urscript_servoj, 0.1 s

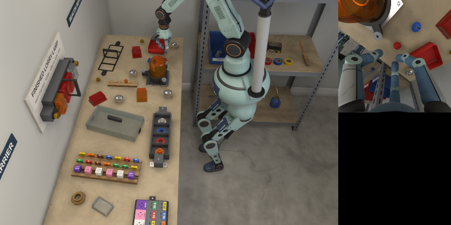R joints 34 19 116 4 37 46, 337 -251 137, -1 -4 -100, 13 -99 4, 25, tips 0 -38 146, 10 5 147, -9 7 146. Torso joints 271. Base. Camera 506 1306 1323, -8 -65 -76, -99 12 0
servoj([0.5979, 0.3304, 2.0312, 0.0613, 0.6504, 0.7990])
rq_move(211)
set_thumb([0.000, -0.038, 0.146])
set_index([0.010, 0.005, 0.147])
set_middle([-0.009, 0.007, 0.146])
set_torso([0.271])
set_base([0.000, 0.000, 0.0000])

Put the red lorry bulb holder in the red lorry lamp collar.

servoj([0.6141, 0.3603, 2.0239, 0.0993, 0.6289, 0.4723])
rq_move(209)
set_middle([-0.010, 0.006, 0.147])
